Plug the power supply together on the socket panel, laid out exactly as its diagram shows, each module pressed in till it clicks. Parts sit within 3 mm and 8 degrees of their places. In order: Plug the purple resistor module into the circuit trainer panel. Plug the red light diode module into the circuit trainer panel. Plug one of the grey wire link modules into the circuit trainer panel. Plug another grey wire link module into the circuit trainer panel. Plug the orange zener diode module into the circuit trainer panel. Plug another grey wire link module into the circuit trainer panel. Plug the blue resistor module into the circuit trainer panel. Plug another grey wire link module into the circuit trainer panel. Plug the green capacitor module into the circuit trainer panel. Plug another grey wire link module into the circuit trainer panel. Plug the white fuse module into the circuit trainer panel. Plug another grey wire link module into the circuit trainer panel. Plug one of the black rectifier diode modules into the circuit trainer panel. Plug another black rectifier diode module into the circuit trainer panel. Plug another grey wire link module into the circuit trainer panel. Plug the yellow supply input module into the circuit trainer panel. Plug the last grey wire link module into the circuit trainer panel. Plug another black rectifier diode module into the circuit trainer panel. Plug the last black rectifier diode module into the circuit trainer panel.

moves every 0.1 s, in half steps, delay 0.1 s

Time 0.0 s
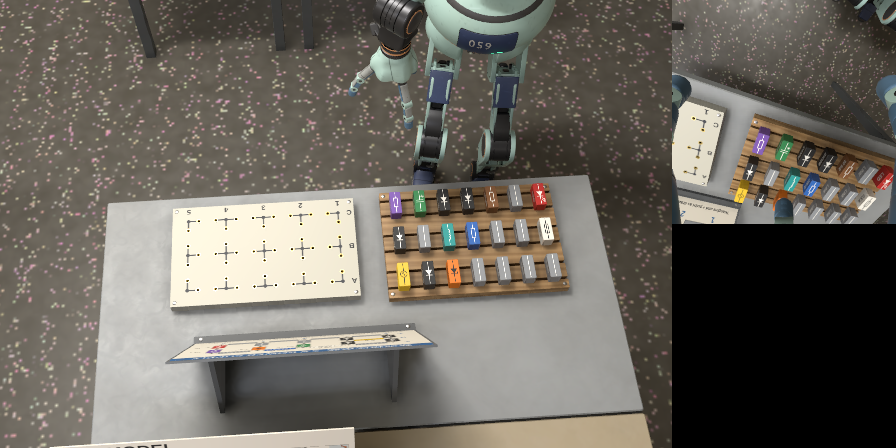C562 R530860519499600499599501490142t500418647i571541647m429541647e577754579

hold
B501499500
B503496501
B505492503
B508488504
B510484505
B513481505
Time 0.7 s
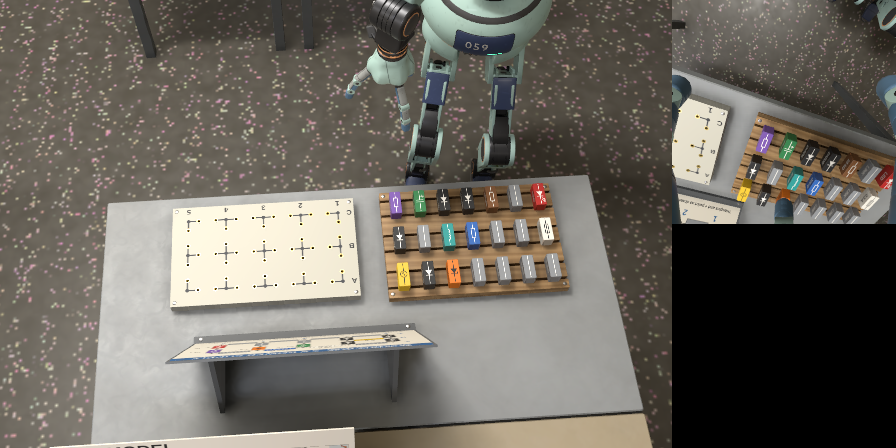C562 R528859517499600499600501490142t500418647i571541647m429541647e574754577

B515478506
B517475508
B519472509
B521469509
B522467510
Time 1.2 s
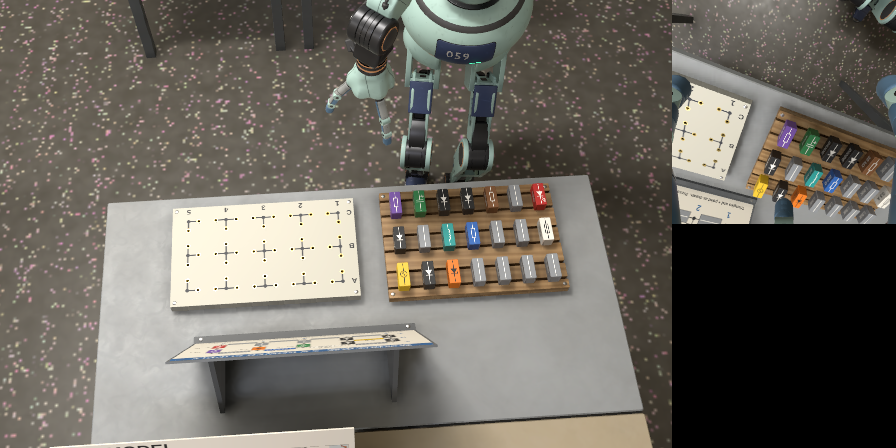C562 R517859508499600499600501493142t500418647i571541647m429541647e562754569

B523466510
B524465511
B525463511
B526462511
B526462511
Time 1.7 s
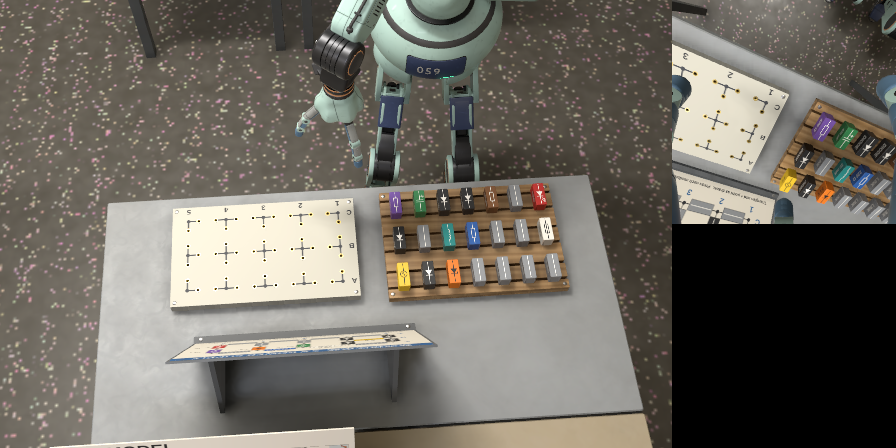C562 R499859492499600499600501498142t500418647i571541647m429541647e539754554

B525463511
B525463511
B525464511
B523466511
B522467510
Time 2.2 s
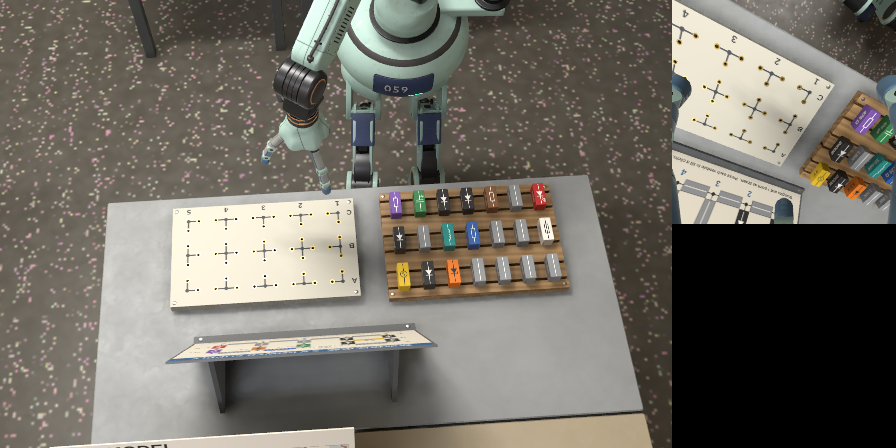C562 R483860476499600499600501502142t500418647i571541647m429541647e520754540

B521469509
B520471509
B518474508
B515477507
B513481506
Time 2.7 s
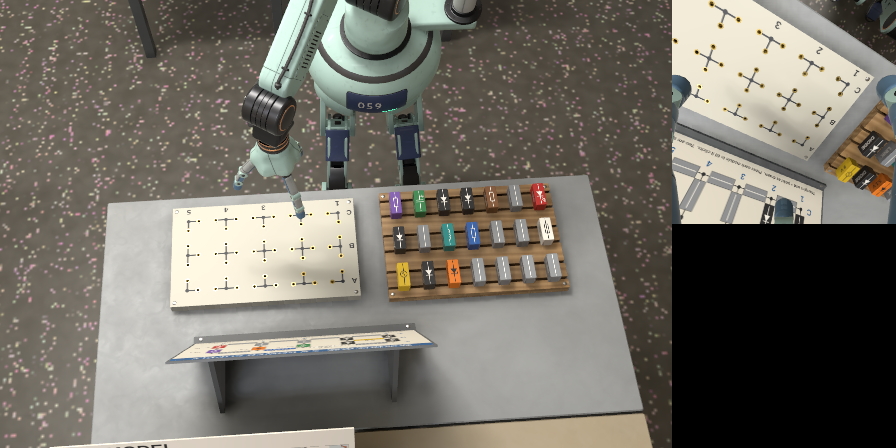C562 R470860462499600500600501505142t500418647i571541647m429541647e507754528

B511484505
B508488503
B505492502
B503496501
hold
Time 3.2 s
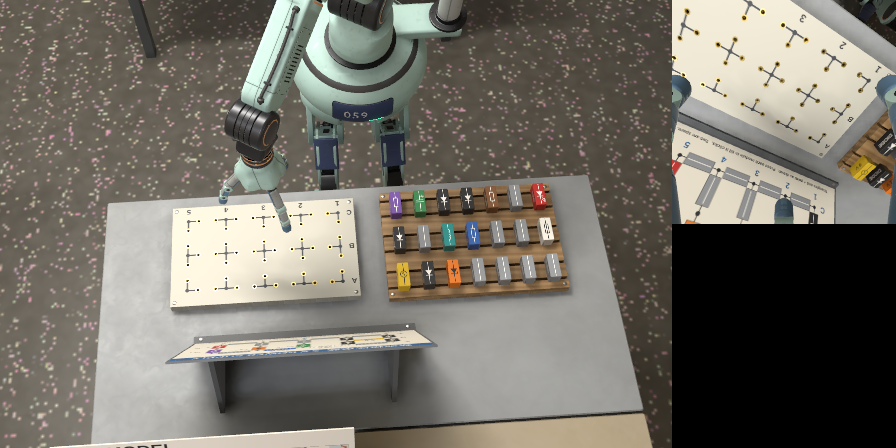C562 R465860457500600500600501506142t500418647i571541647m429541647e502754524

hold
hold
hold
hold
R506502502t500505500i495497500m505497500
R511504504t500512500i490494500m510494500
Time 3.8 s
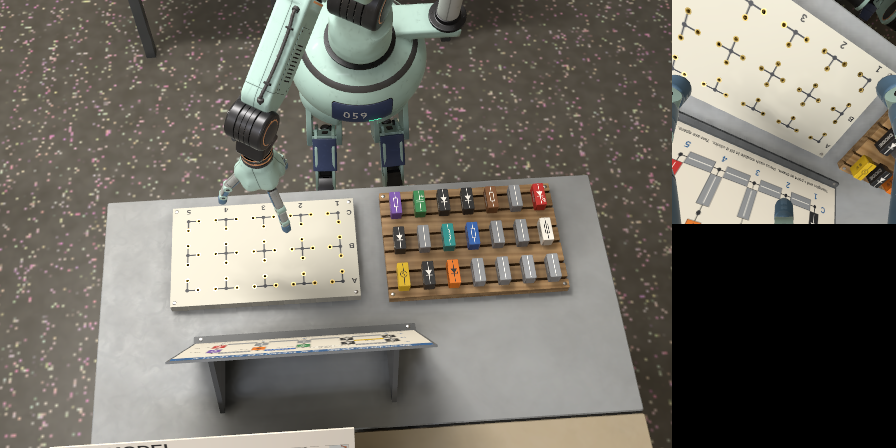C562 R465860457499600499600501506142t500418647i571541647m429541647e502754524

R518504508i490494500m510494500
R523506512500502500500t500509499i491495499m509495499
R530508512500506500500t500506500i491495500m509495500
R534510513500510500500t500506500i490495500m510495500
R541512517500520500500t500506500i490494500m510494500
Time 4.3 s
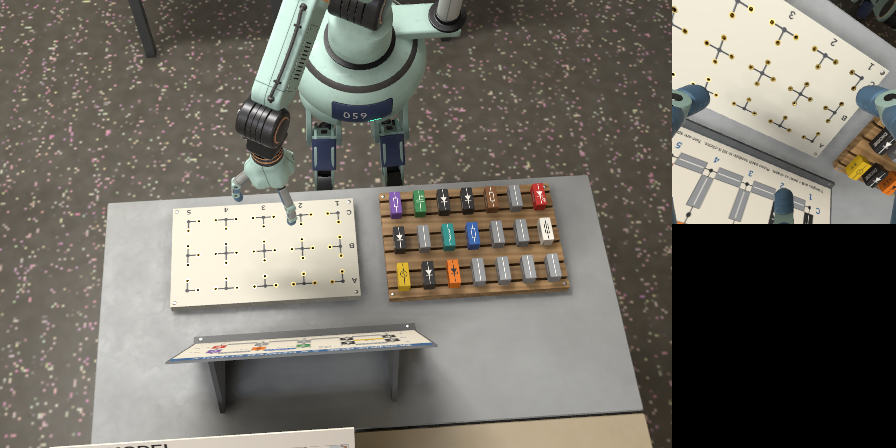C562 R471861459499600499600501504116t500433647i557533647m443533647e504753526

R544514519500528500500t500507500i490494500m510494500
R546516519501532498500t500508500i490494500m510494500
R546516519501534498500t500508500i490494500m510494500
R546514519500534500500t500508500i490494500m510494500
R546516521500534500500t500508500i490494500m510494500
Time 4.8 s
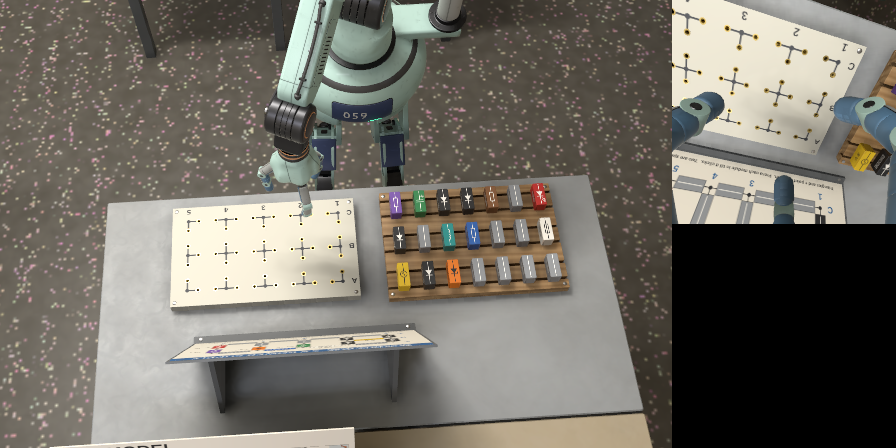C562 R483865464500600499598500479086t500444647i542524647m458524647e508751529

R546516519501534498500t500509500i489494500m511494500
R546516519501536498500t500511500i489494500m511494500
R546518519500536500500t500512500i491495500m509495500
R546520519500534500500t500512500i495497500m505497500
R544518519501534498500t500512500i497498500m503498500
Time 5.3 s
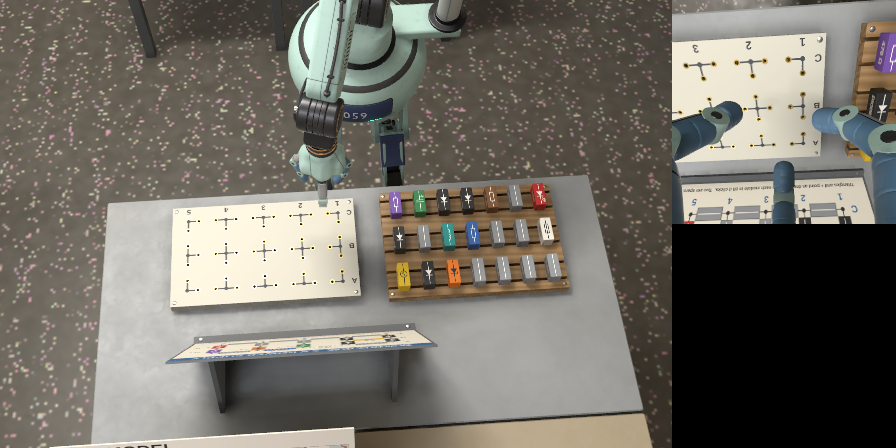C562 R497870469499600499583500445051t500460647i526515647m474515647e513749533

R544518519501534498500t500503499i495497498m505497498
R544520519500534500500t500513496i482489492m518489492
R544522519500536500500t500504499i495497498m505497498
R544522519501536498500t500514496i487492494m513492494
R544522519501536498500t500498502i510506504m490506504
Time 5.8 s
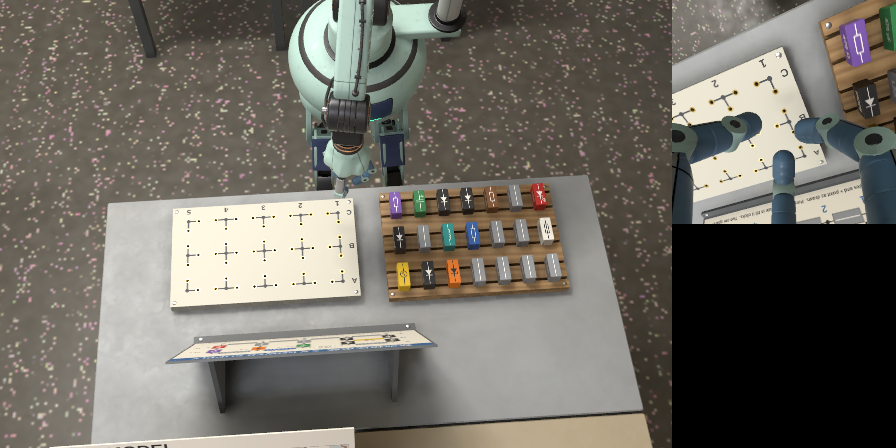C562 R508875474499600499564500423023t500474644i514508642m486508642e515749533

R542524518500534500500
R542524518500534500500
R542526518501534498500t500498501
R541530517501536498500
R537532516500534500500
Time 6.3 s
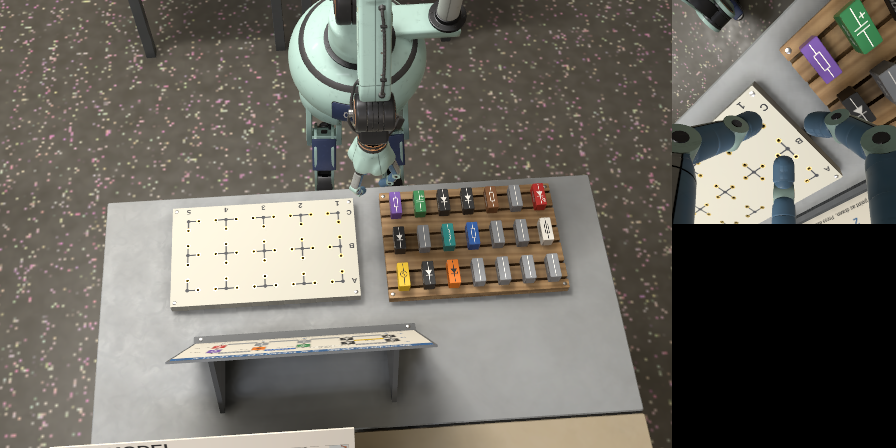C562 R521883479500600500532500405038t500472646i523513646m477513646e518750530

R537534516500532500500
R531534514500526500500
R528534511501518498500
R520530509501510498500
R513528506
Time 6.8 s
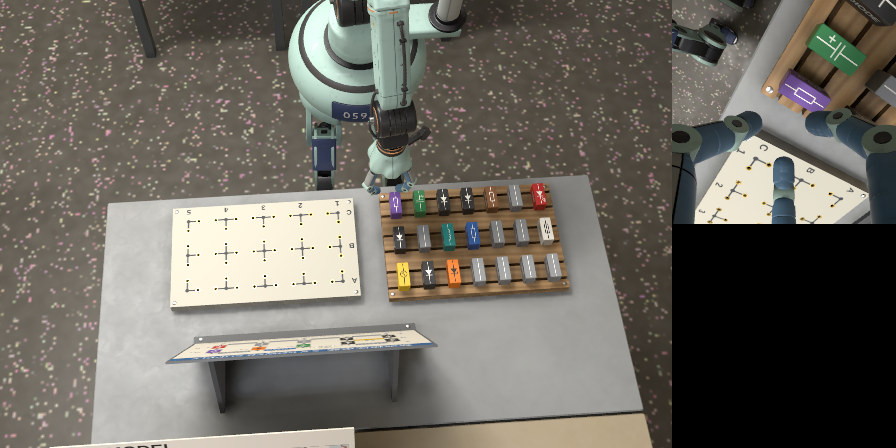C562 R530891482500600500509500400039t500472646i524514646m476514646e522753524

R508524502
R506518502
R504516501
R500512500
R500510500
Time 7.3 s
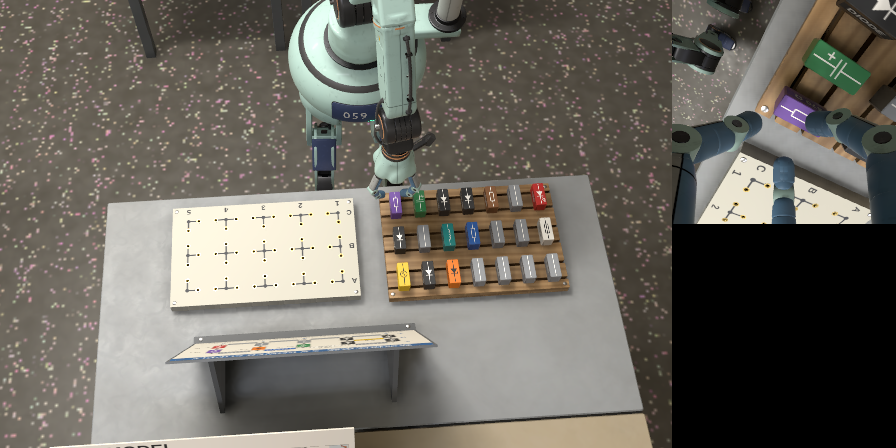C562 R532898483500600500507500400039t500472646i524514646m476514646e524756518

R500508500
hold
hold
hold
R504506499
R509512497
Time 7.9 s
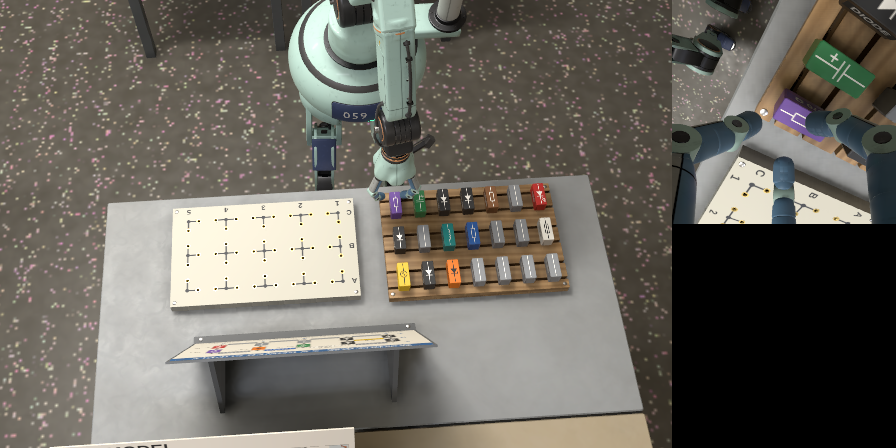C562 R532899483500600500507500400039t500472646i524514646m476514646e524757517

R512514495
R511514497
R507512498
R503512499
R500518500
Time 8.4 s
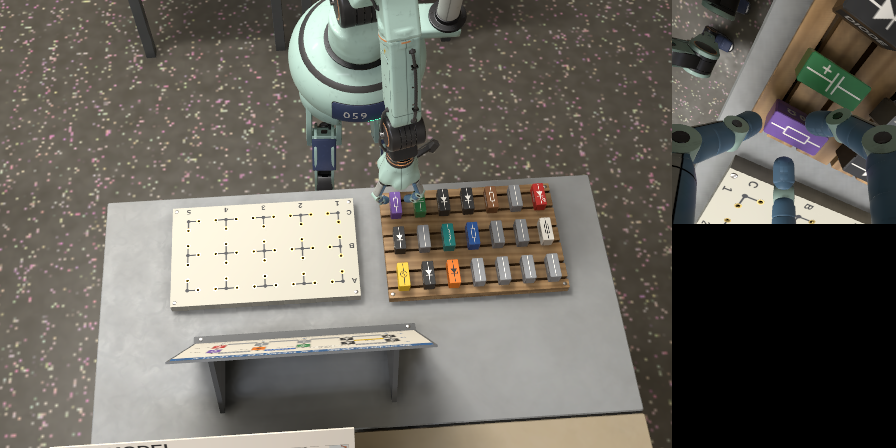C562 R535903483500600500507500400039t500472646i524514646m476514646e526759514

R499524502t500506500i495497500m505497500
R500522500t500501500i498499500m502499500
R500516500t500505499i494496498m506496498
R500508500t500505500i496498500m504498500
Rt500504500
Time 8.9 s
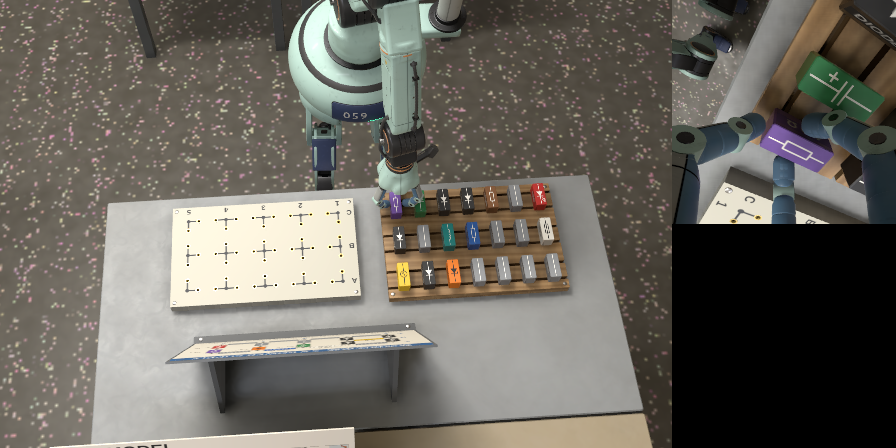C562 R535908483500600500507500400032t500475646i521512646m479512646e527763509

Rt500499501i501501501m499501501
R500498500t500501499i496498498m504498498
R500484500t500505498i492496496m508496496
R498468499t500508496i490495495m510495495
R487448496
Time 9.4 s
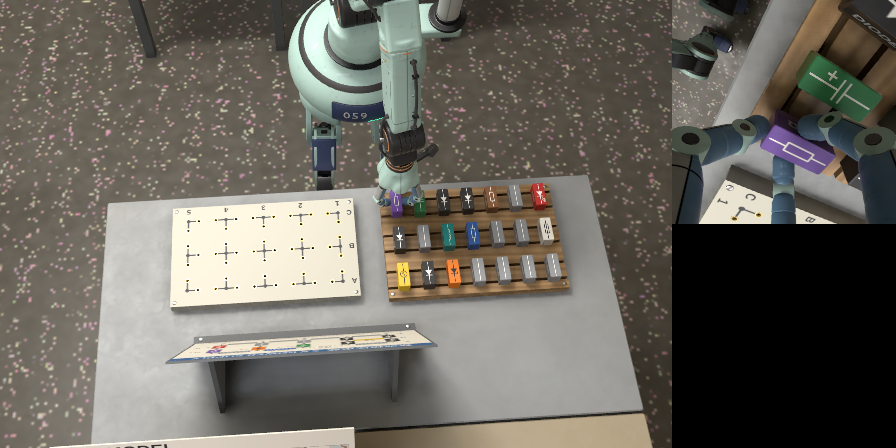C562 R535905483500600500507500400025t500480646i518510646m482510646e526761512

R472434489t500506497
R440440476t500505498
R408456466
R391478460
R388492457
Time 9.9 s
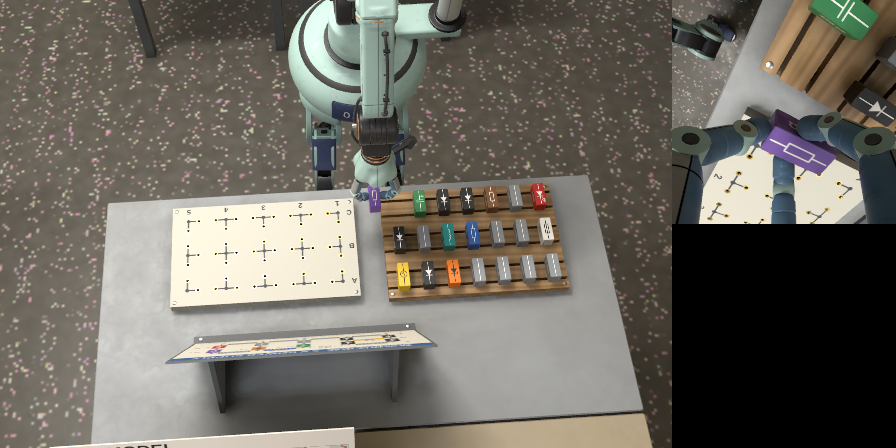C562 R519891477501600500507500400025t500480645i518510645m482510645e519754522

R384500456
R384502456
R382502455
R381502457
R380502457
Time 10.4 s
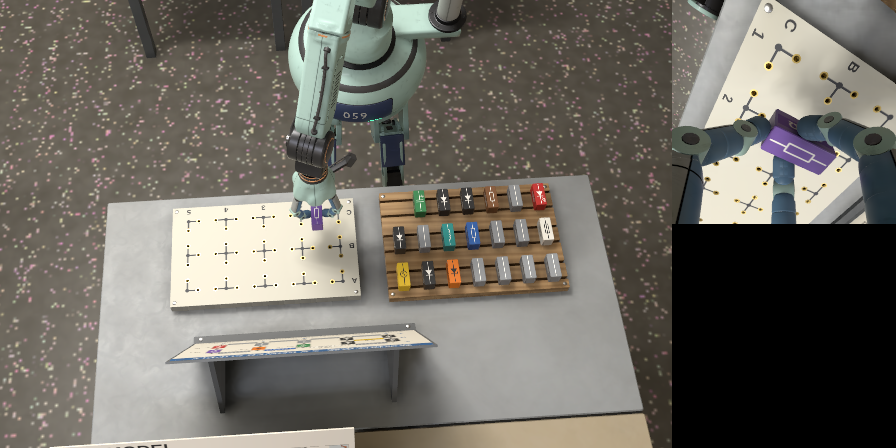C562 R484891465501600500507500400025t500480645i518510645m482510645e503760514

R380502455
R382504455
R382504455
R382502455497500501500
R381502457
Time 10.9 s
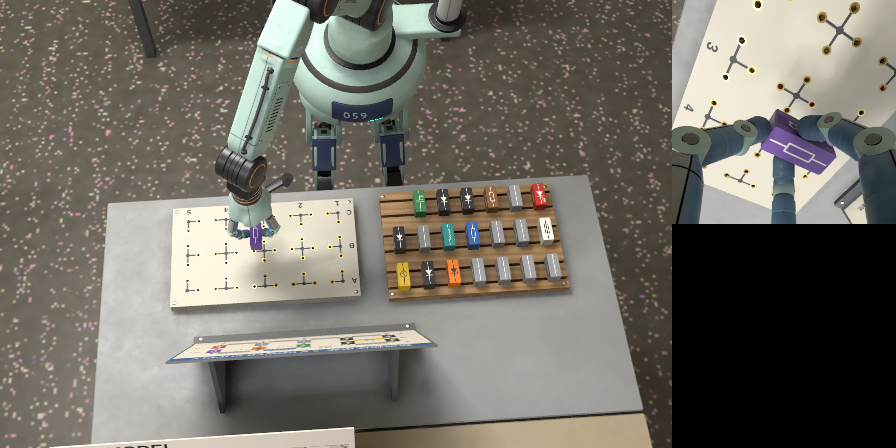C562 R455891454500600501507501400025t500480645i518510645m482510645e491768508

R385504458
R386506456
R399514463
R418524469
R446530478
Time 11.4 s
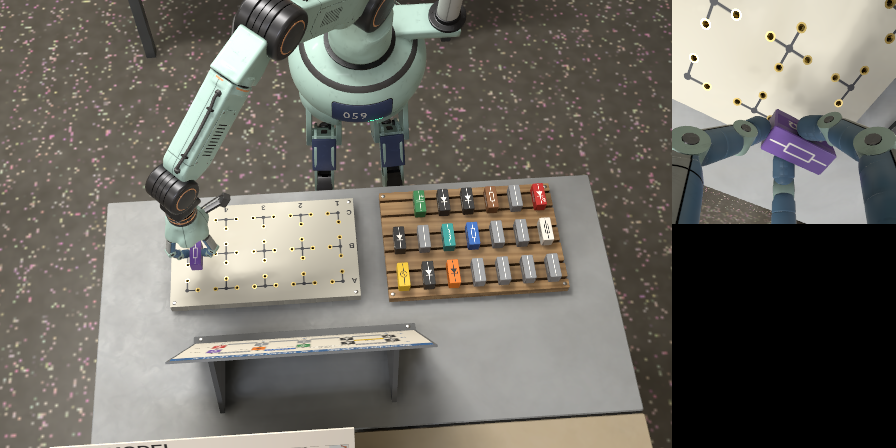C562 R425893444501600500507500400025t500480645i518510645m482510645e474783501

R466532487
R485526493
R496520499
hold
hold
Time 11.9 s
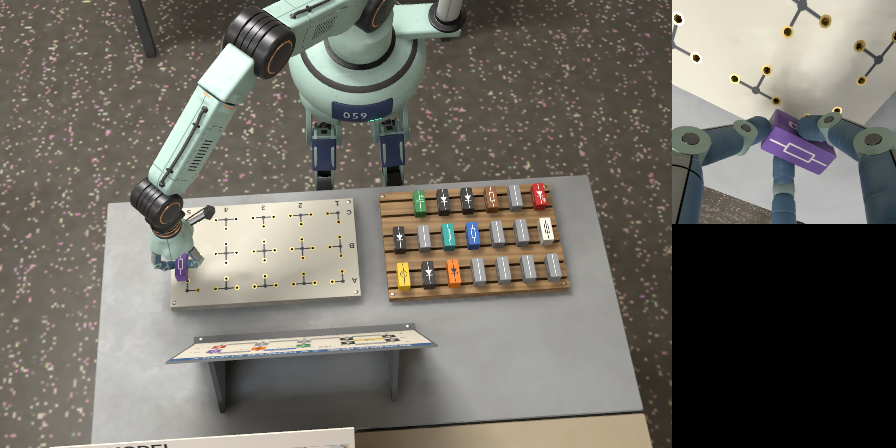C562 R419900442500600500507500400025t500480645i518510645m482510645e468793498

R501500498
hold
R500500500t500507497i488495494m512495494
R502504507t500513494i480490489m520490489
R505508512t500517492i476488486m524488486
R503510509i476488486m524488486
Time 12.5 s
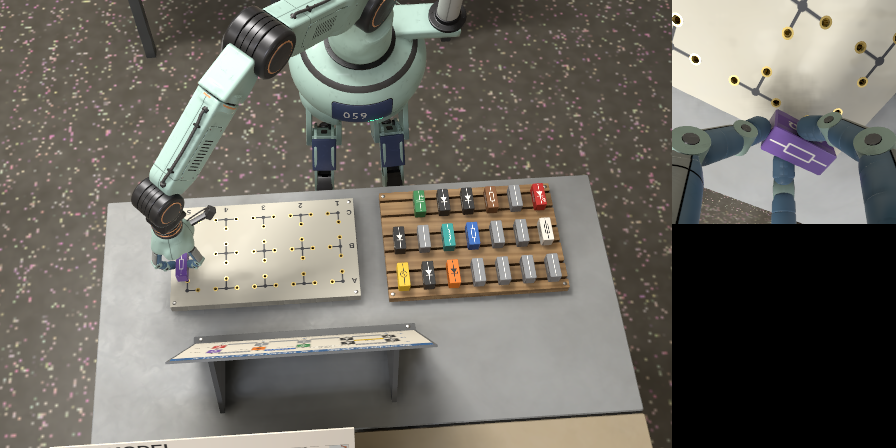C562 R419900442500600500507500400024t500480645i517510645m483510645e468793498

R501512504t500516492
R500516500
R500516500
R500514500
R500516500
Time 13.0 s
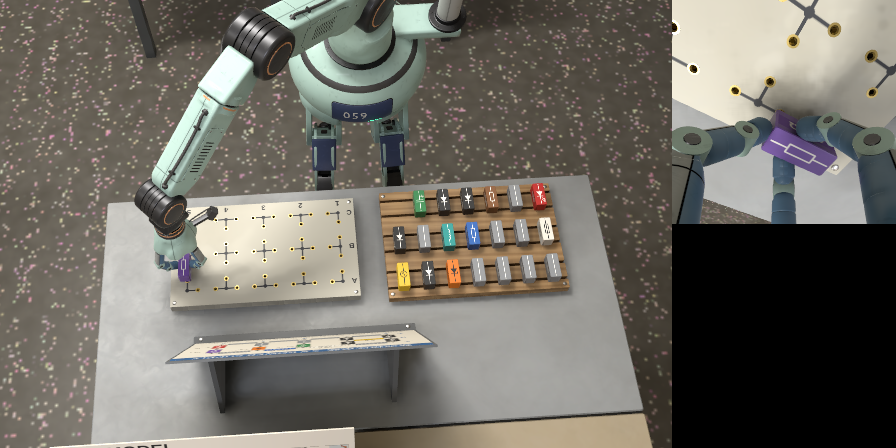C562 R419904443500600500507500400023t500481645i517510645m483510645e468794498

R501520498
R501526496
R500530494
R500534494
R500528494t500517491i477489487m522489487
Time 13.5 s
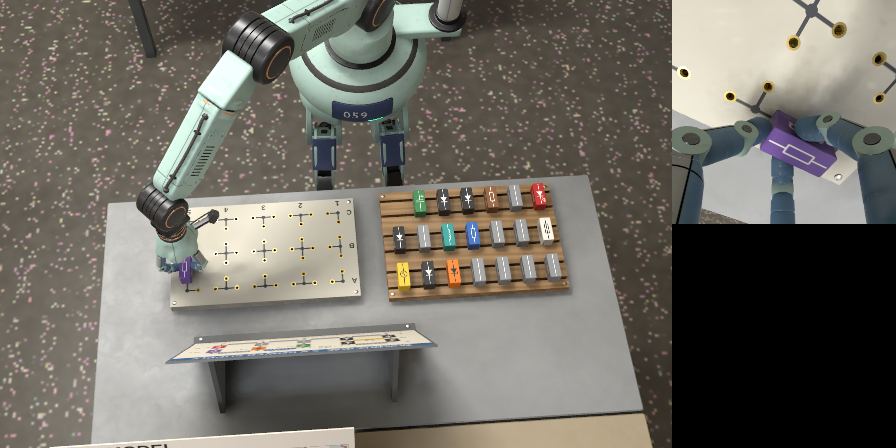C562 R419908443500600500507500400022t500480645i517508644m483508644e467796497

hold
hold
R500516500
R499508502t500513494i482492491m517492491
R499506502t500504499i494497498m506497498
R499504502t500499500i501500500m499500500
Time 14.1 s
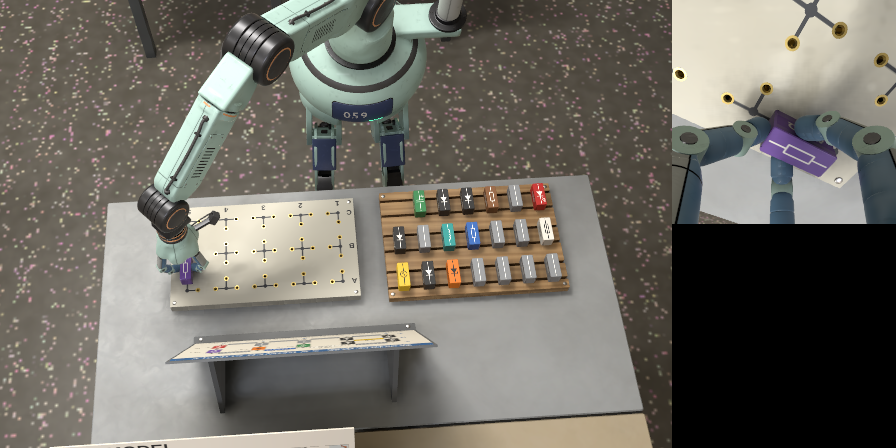C562 R419908443500600500507500400022t500480644i517508644m483507644e467796497

Rt500497500i502501500m498501500
R498500499t500496500i502501500m498501500
R498484499
R504466501t500499500m499501500
R522450505
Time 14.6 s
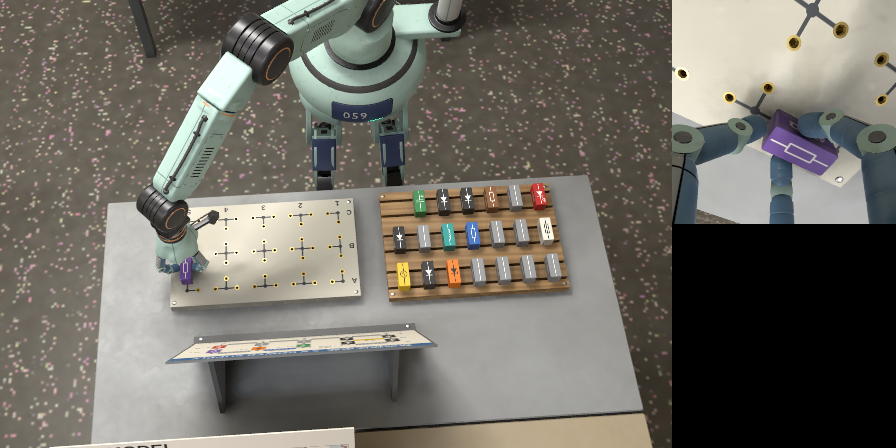C562 R419907443500600500507500400029t500476645i521509645m481509644e467795497

R542442512t500499500i501502500m498502500
R576450518t500497501i503503501m497503501
R605468526t500497502i503504502m496504502
R618486530t500497502
R624494532t500498501i502502501
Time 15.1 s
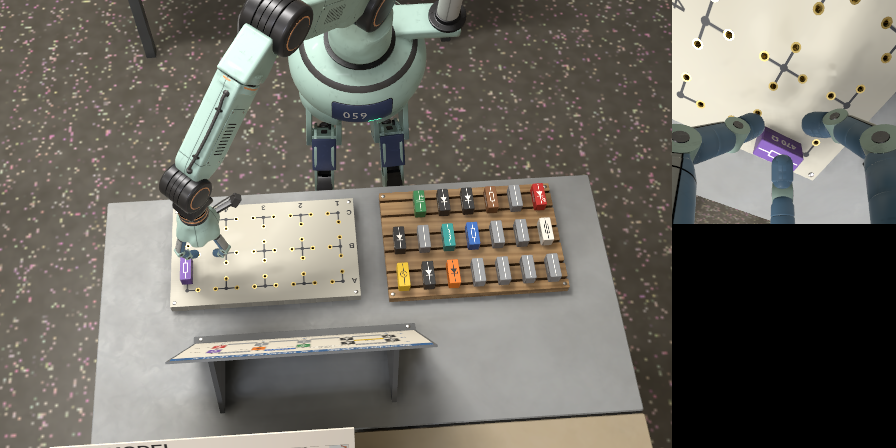C562 R435895447499600499507499400035t500474646i523512646m478511645e478780502

R622500531m499502500
R622500531m499501500
R622500531
R620500531
R621500529503500499500
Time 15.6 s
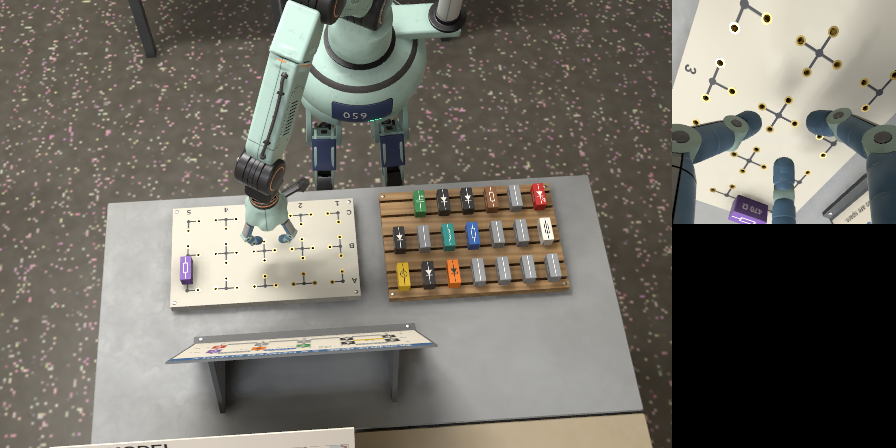C562 R472894456499600499507499400040t500472647i524514647m476514646e499765508

R623500530
R620500531
R622500531
R623500530
R623500530
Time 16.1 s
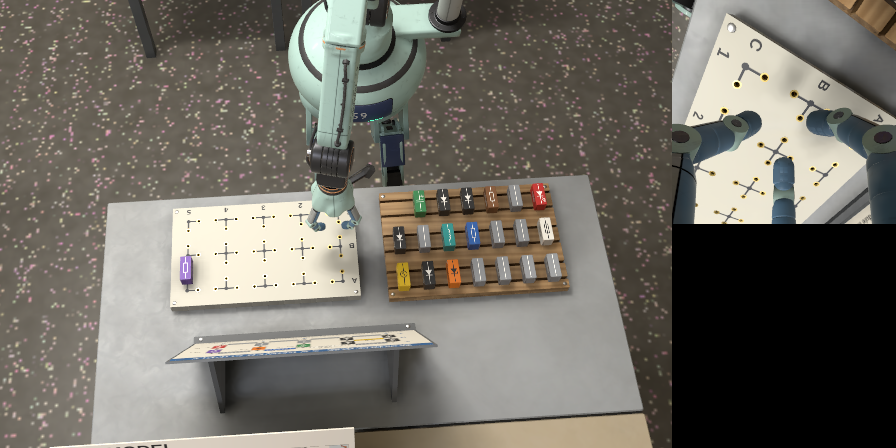C562 R506894464499600500507500400040t500472647i525514647m476514646e514759513

R621500529
R623500530
R623500530
R621500529
R623500530
